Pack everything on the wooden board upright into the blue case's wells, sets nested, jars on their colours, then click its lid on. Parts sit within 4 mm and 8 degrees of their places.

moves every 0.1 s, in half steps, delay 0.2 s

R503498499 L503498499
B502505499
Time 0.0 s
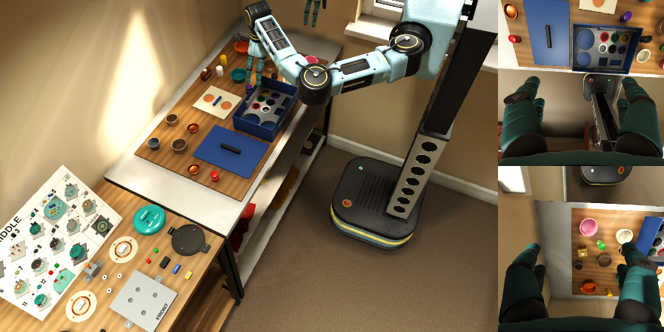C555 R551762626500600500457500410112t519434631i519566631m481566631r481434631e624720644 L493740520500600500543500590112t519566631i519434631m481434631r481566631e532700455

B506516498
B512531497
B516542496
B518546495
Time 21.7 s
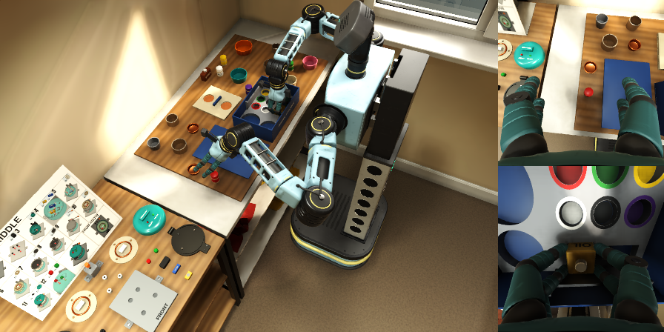C555 R509817543503600500548499588034t519475630i519525630m481525631r481475630e548755607 L446777453444579524539500592112t519566631i519434631m481434631r481566631e529749386

hold
Rt500496500i500502499m500502499r500498499
Rt500494500i500512500m500512500r500488500
Rt500492500i500512500m500512500r500488500
Rt500496500i500511500m500511500r500489500
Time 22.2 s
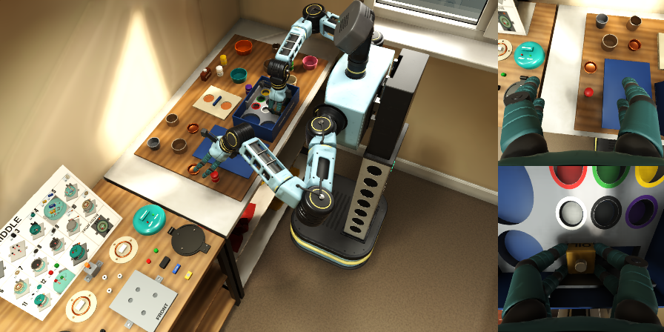C555 R509817543502600499548500588036t519474630i519526630m481526630r481474630e549755608 L446777453444579524539500592112t519566631i519434631m481434631r481566631e529749386

Rt500500501i500501500m500501500r500499500
Ri500496501m500496501r500504501
Rr500506501
Rm500496500
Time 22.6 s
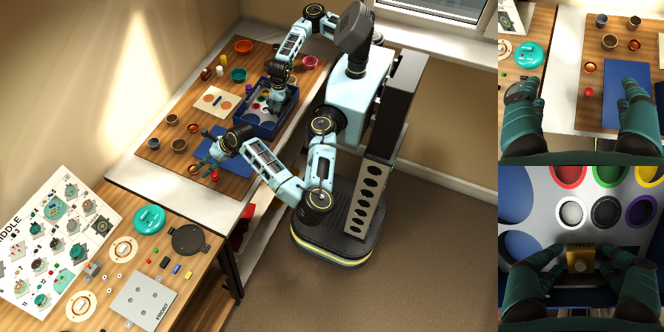C555 R509817543502600499548500588053t519468630i519537630m481537630r481463630e549755608 L446777453444579524539500592112t519566631i519434631m481434631r481566631e529749386

Ri500498500m500498500
Rr500501500
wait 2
R504474501
R502444501499500502500
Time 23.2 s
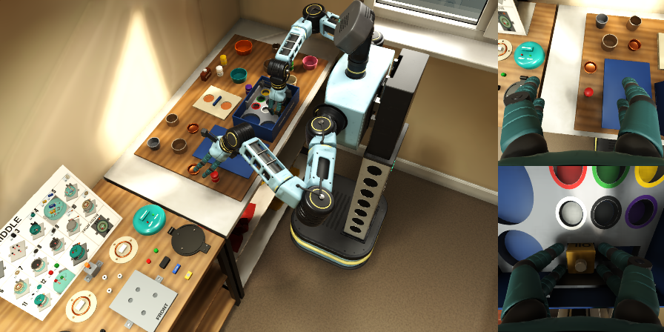C555 R509817543502600499548500588046t519469631i519532631m481532631r481469631e549755608 L446777453444579524539500592112t519566631i519434631m481434631r481566631e529749386

R499414504503500505500
R493400510505500510500
R474400528508500515500
R455414549509498518500
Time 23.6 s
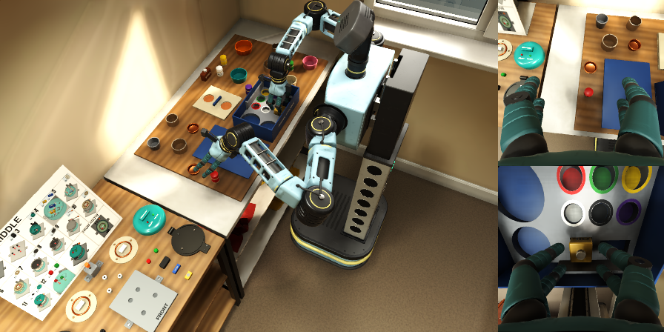C555 R509807543500600500548500588046t519469631i519532631m481532631r481469631e549752609 L446777453444579524539500592112t519566631i519434631m481434631r481566631e529749386

R433442571510498520500
R418468585514498523500
R410488593515498526500
R407498596515498526500e515494511
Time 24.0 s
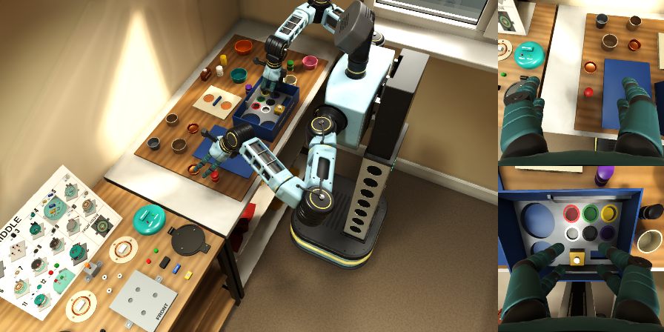C555 R500793552489599505547501588046t519469631i519532631m481532631r481469631e551744610 L446777453444579524539500592112t519566631i519434631m481434631r481566631e529749386

R407500596514498528500
R408500597516498528500
R408500597516498530500
R409502595516496530500
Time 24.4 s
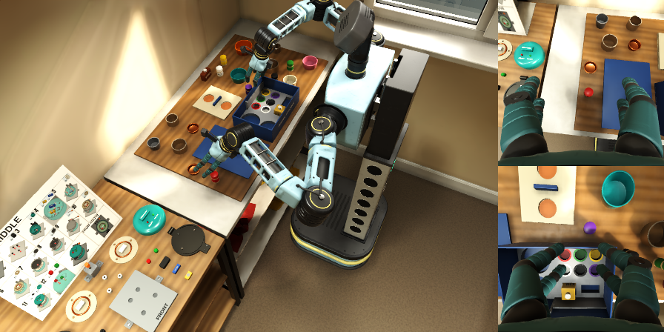C555 R483792569474596513546501589046t519469631i519532631m481532631r481469631e554743612 L446777453444579524539500592112t519566631i519434631m481434631r481566631e529749386

R407502594516496530500
R407502596516498530500
R407502596514498530500
R408504597514498528500
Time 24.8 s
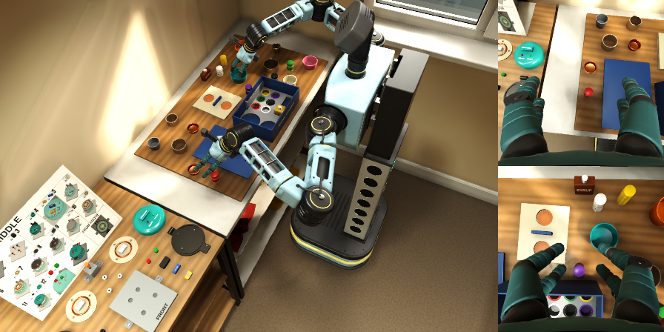C555 R466792585459589520545500589046t519469631i519532631m481532631r481469631e555745613 L446777453444579524539500592112t519566631i519434631m481434631r481566631e529749386

R409504595514498528500
R412508592513498525500
R426526575511498525500
R444544558510498520500
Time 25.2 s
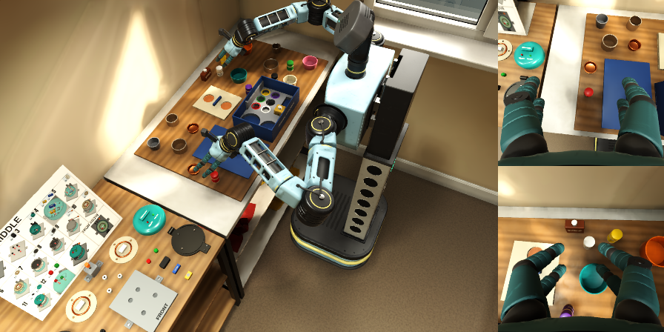C555 R451792600447581526544500590046t519469631i519532631m481532631r481469631e553748612 L446777453444579524539500592112t519566631i519434631m481434631r481566631e529749386

R468552534508498515500
R486546519505498510500
R498530506
hold
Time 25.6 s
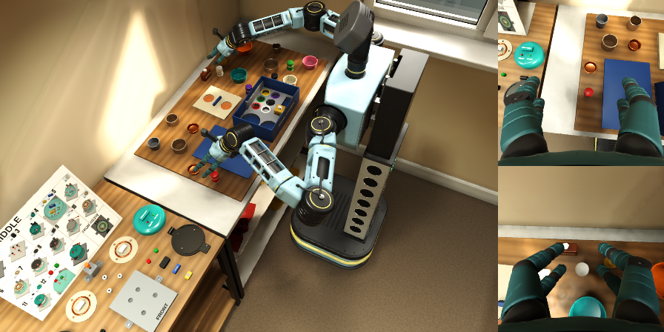C555 R439799612438572530543500590046t519469631i519532631m481532631r481469631e549753609 L446777453444579524539500592112t519566631i519434631m481434631r481566631e530749386

hold
hold
hold
Rt500516500i500490501m500497500r500503500
Rt500515501i500493502
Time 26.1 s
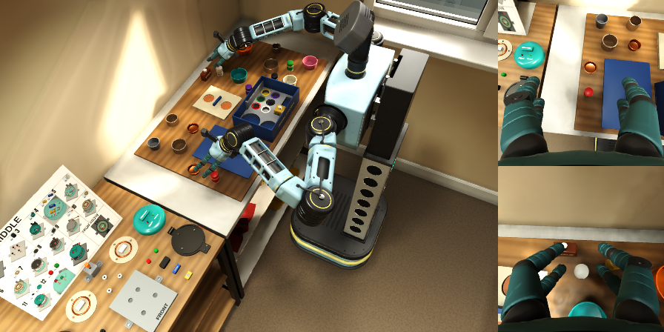C555 R439802612436571530543500590046t519469631i519532631m481532631r481469631e549755609 L446777453444579524539500592112t519566631i519434631m481434631r481566631e530749386

Rt500515501i500492502
Rt500512500i500491501
Rt500508499i500489500
Ri500488499
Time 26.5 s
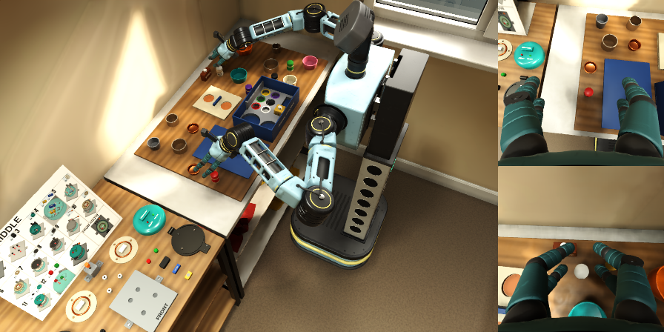C555 R439802612436571530543500590022t519485632i519524633m481529631r481471631e549755609 L446777453444579524539500592112t519566631i519434631m481434631r481566631e530749386

Ri500489498
hold
hold
R504520501
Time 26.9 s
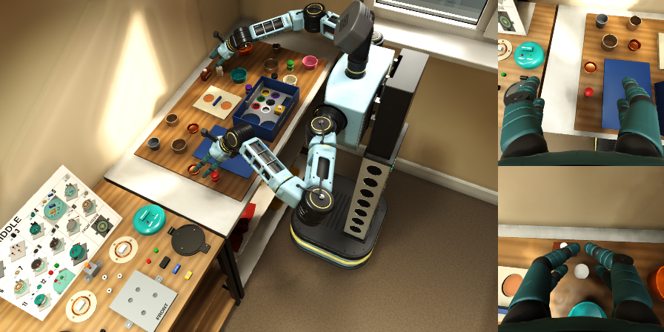C555 R439802612436571530543500590003t519492631i519511632m481529631r481471631e549755609 L446777453444579524539500592112t519566631i519434631m481434631r481566631e530749386

R504538501501500503500
R504552499
R504548499
R503540499
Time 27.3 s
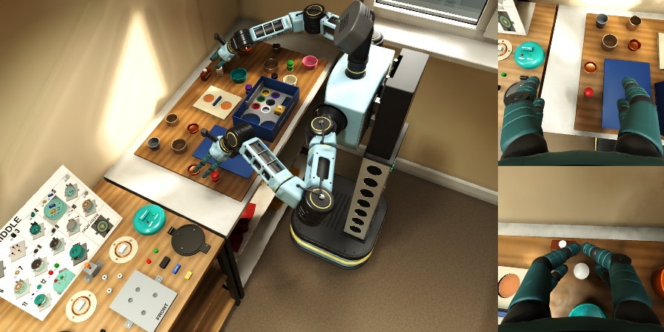C555 R439806612436570530543500590000t519492631i519508631m481529631r481471631e549756609 L446777453444579524539500592112t519566631i519434631m481434631r481566631e530749386

R502530501
R502518501
hold
R504502501
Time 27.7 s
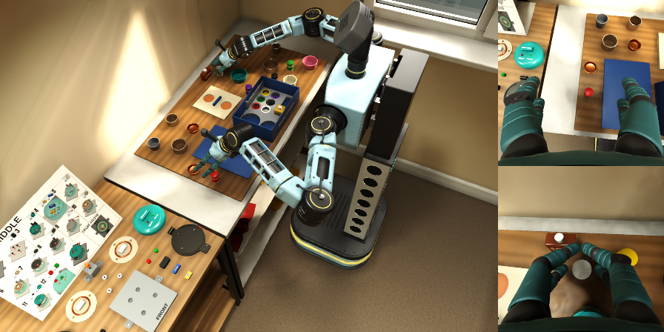C555 R439813612436570530543500590000t519492631i519508631m481529631r481471631e549760608 L446777453444579524539500592112t519566631i519434631m481434631r481566631e530749386

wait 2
Rm500497501r500504501
hold
Rm500497501r500504500
Rm500496500r500505500
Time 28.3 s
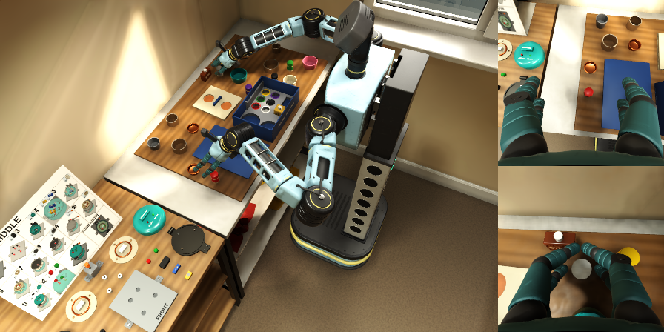C555 R439814612436570530543500590000t519492631i519508631m481528631r481472632e549761608 L446777453444579524539500592112t519566631i519434631m481434631r481566631e530749386

Rm500495500r500505500
Rm500495500r500505500
Rm500495500r500505500
Rm500495499r500506499
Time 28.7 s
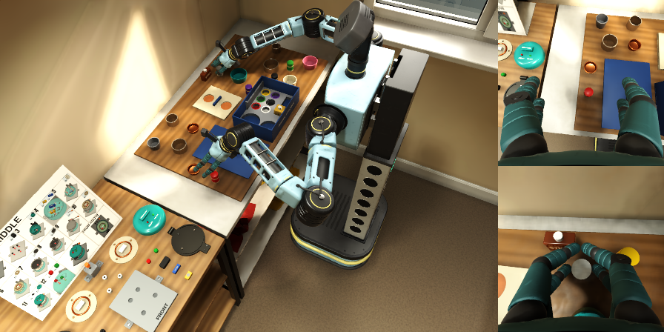C555 R439814612436570530543500590000t519492631i519508631m481524632r481478632e549761608 L446777453444579524539500592112t519566631i519434631m481434631r481566631e530749386

Rm500494499
Rr500506498
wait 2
R504468501
R504436501
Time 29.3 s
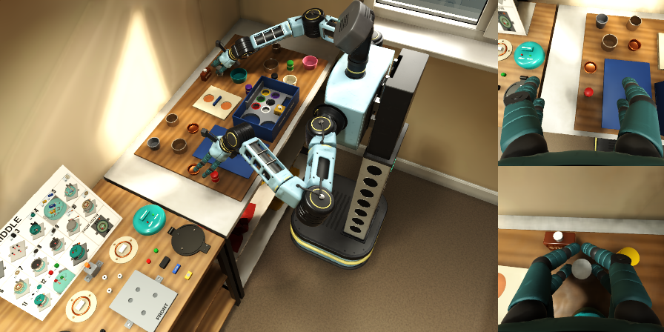C555 R439814612436570530543500590000t519492631i519508631m481522632r481480632e549761608 L446777453444579524539500592112t519566631i519434631m481434631r481566631e530749386

R505402497e504450508 Le497498501
R510386488500502500500
R526388471
R543400451
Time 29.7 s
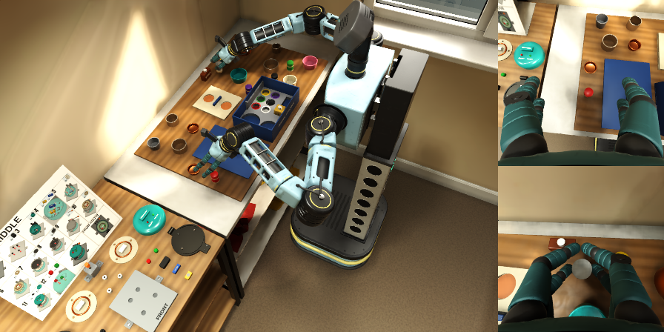C555 R439805612435570530543500590000t519492631i519508631m481522632r481480632e550756609 L446777453444579524539500592112t519566631i519434631m481434631r481566631e530749386

R562430430
R575458417501502498500
R582482408499504497500
R583494403
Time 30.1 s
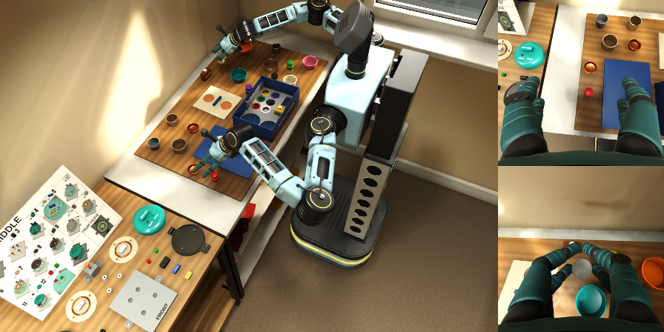C555 R445788604436570531544500590000t519492631i519508631m481522632r481480632e553747612 L446777453444579524539500592112t519566631i519434631m481434631r481566631e530749386

R583500403
R584500401
R584500401500502500500
R584500401
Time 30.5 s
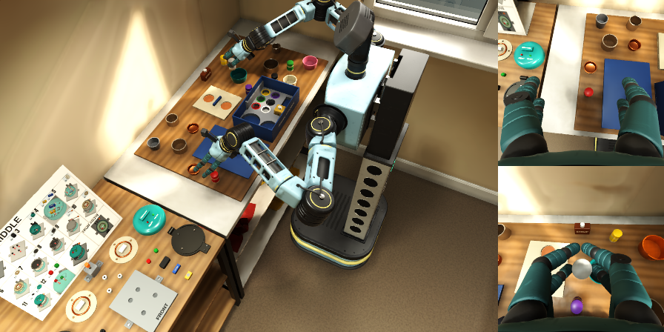C555 R459785588436570532545500589000t519492631i519508631m481522632r481480632e557745614 L446777453444579524539500592112t519566631i519434631m481434631r481566631e530749386

R584500401499504497500
R583500403e472482476
R583502403e464482468
R582502406e460488462
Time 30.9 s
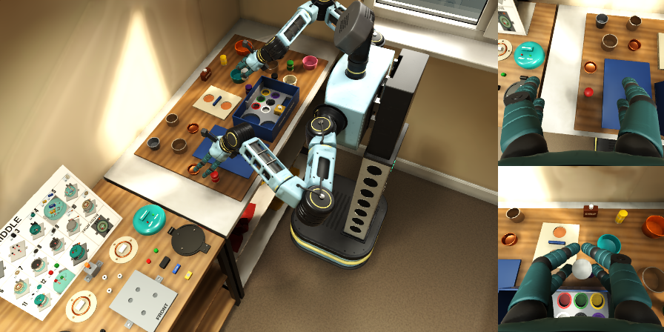C555 R472785573436570533546500589000t519492631i519508631m481522632r481480632e555744613 L446777453444579524539500592112t519566631i519434631m481434631r481566631e529749386

R573510416500502500500
R559516433
R539524456
R522528478
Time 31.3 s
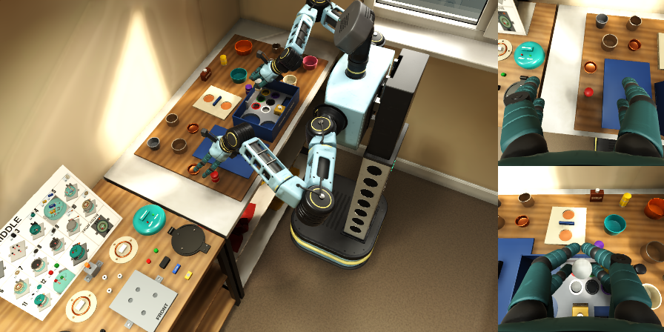C555 R487786555437570533547500588000t519492631i519508631m481522632r481480632e549741607 L446777453444579524539500592112t519566631i519434631m481434631r481566631e530748386

R509522492
R505512497499500497500
hold
hold
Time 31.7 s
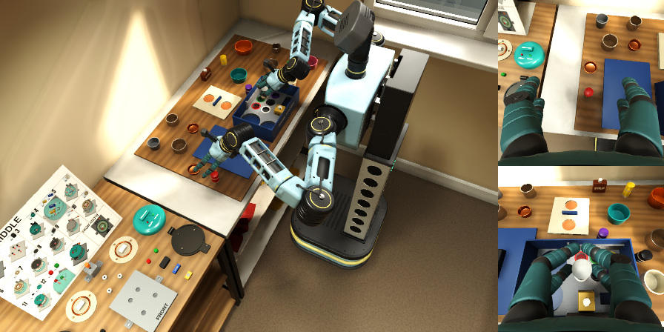C555 R492790549438570534548500588000t519492631i519508631m481522632r481480632e545743604 L446777453444579524539500592112t519566631i519434631m481434631r481566631e529748386

hold
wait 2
R502512501
R503528499501500503500
R504548499
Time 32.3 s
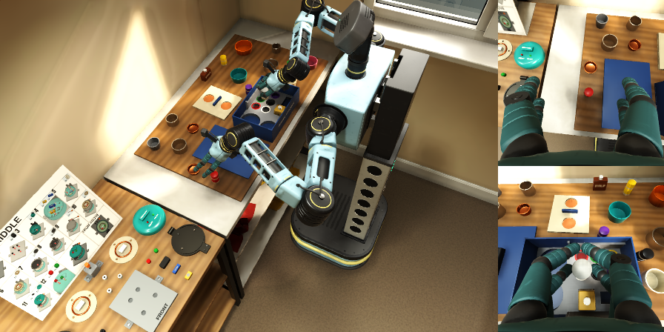C555 R492791549438571533548500588000t519492631i519508631m481522632r481480632e545743604 L446777453444579524539500592112t519566631i519434631m481434631r481566631e530748386

R504560499
R504564499
R504560501
R504550501
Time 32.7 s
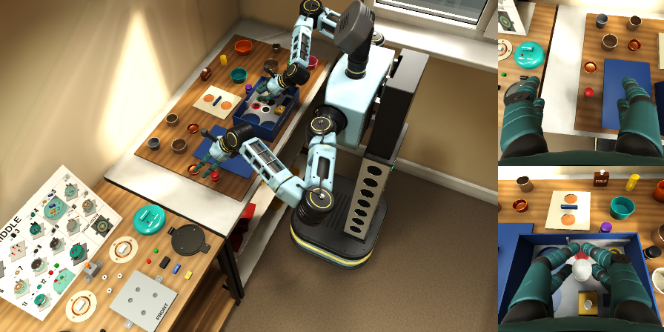C555 R492798548438570534548500588000t519492631i519508631m481522632r481480632e544747603 L446777453444579524539500592112t519566631i519434631m481434631r481566631e530748386

R502540501
R503532499
R503528499
R504524501
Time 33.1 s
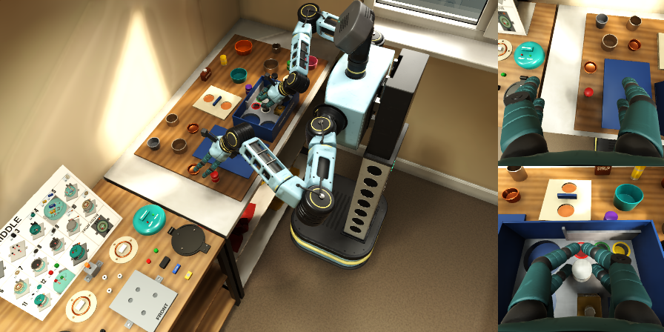C555 R492807548438570534548500588000t519492631i519508631m481522632r481480632e543751602 L446777453444579524539500592112t519566631i519434631m481434631r481566631e529748386

R504520501
R504512501
hold
R502500501
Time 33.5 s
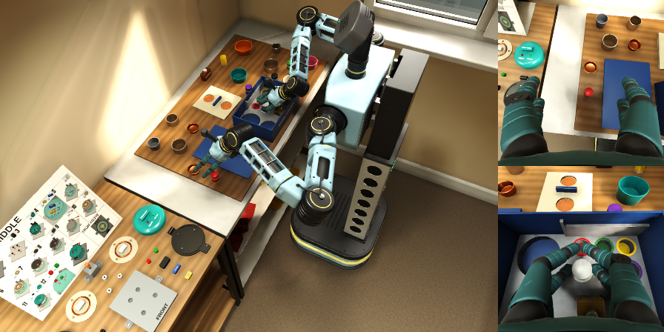C555 R492812548438570534548500588000t519492631i519508631m481522632r481480632e542754602 L446777453444579524539500592112t519566631i519434631m481434631r481566631e530748386

hold
hold
Rm500505500r500496500
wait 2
Rr500498500
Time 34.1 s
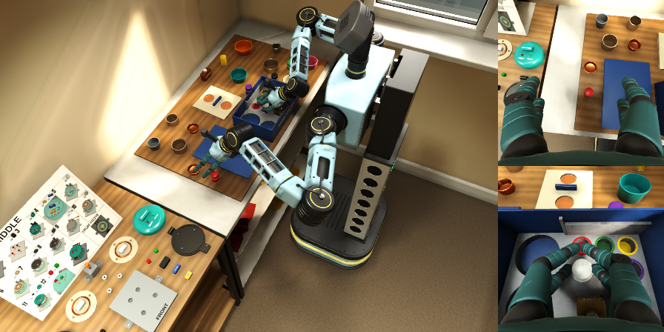C555 R492813548438570534548500588000t519492631i519508631m481524632r481478632e542754602 L446777453444579524539500592112t519566631i519434631m481434631r481566631e530748386

Rm500500499
Rm500500499r500500499
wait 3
R502470501
R503440505500498500500
R505408518500492500500
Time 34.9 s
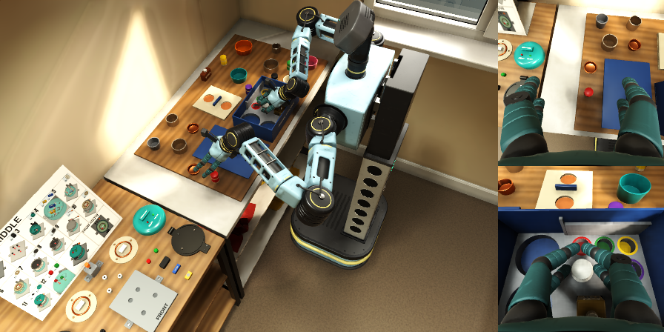C555 R492813548438570534548500588000t519492631i519508631m481527632r481476631e542754602 L446777453444579524539500592112t519566631i519434631m481434631r481566631e529748386

R509398537500486500500
R514410569500482500500
R517434598500478500500
R520464622500478500500
